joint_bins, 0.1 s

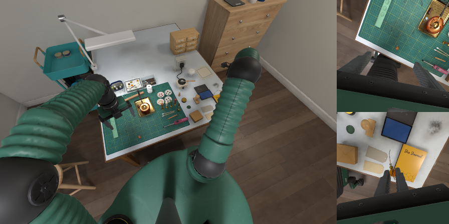R joints 56 45 -10 77 8 58 -85, 308 -666 915, 0 0 -100, 29 -96 0, 15. L joints -22 23 8 95 -4 62 32, 450 -19 1015, 0 0 -100, 0 -100 0, 110. Torso joints 619. Base. Camera 87 -43 1589, 40 -29 -87, -59 -81 0

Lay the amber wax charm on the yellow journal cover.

130 133 128 125 128 127 127 26 128 128 128 128 128 128 128 255 128 128 128 128
